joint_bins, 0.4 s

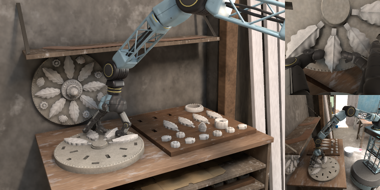R joints 6 66 8 65 2 46 -23, 926 7 37, 6 14 -99, 95 31 10, 41, tips 0 -33 158, 30 110 169, 0 32 161, -30 103 172. Torso joints 628. Base. Camera 36 867 541, 61 -75 -27, -78 -62 -5

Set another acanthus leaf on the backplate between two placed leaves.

128 128 128 128 128 128 128 67 128 125 129 128 125 130 128 133 130 128 127 129 128 128 128 128
